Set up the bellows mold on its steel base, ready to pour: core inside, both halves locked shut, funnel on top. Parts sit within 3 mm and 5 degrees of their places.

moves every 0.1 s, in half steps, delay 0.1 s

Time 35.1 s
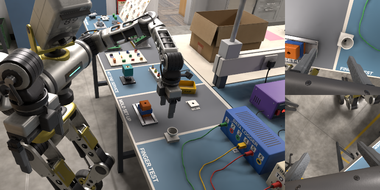C536 R448613344500600500532500595110e377570353 L532654431500600500529500404071e513592500

L523556474499502498500
L509542491
L504522498
hold
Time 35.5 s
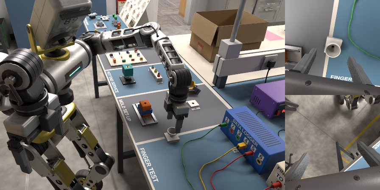C536 R448613344500600500532500595110e377570353 L538665424500600500527500404071e514599491

hold
hold
L498520501500500500497
L498542501
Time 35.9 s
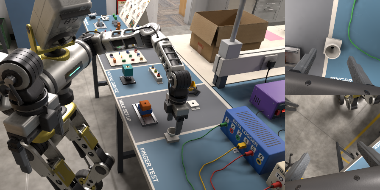C536 R448613344500600500532500595110e377570353 L538666424500600500527499404070e514599491

L500558500
L500560500
L500548500
L500532500
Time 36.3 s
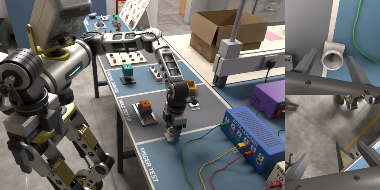C536 R448613344500600500532500595110e377570353 L538678424500600500527500404068e516605491

L500516500
hold
L500500500
hold
L500500500500500500469
hold
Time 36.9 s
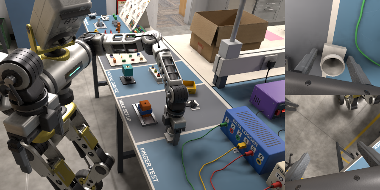C536 R448613344500600500532500595110e377570353 L538681424500600500527500404068e516607490

hold
hold
L500496500
L500476500500504500500
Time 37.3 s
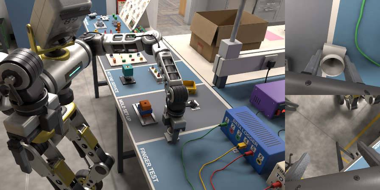C536 R448613344500600500532500595110e377570353 L538681424500600500527500404046e516607490

L499452503500510500500
L493432510501530502500
L488424517501550502500
L479426527500562500500
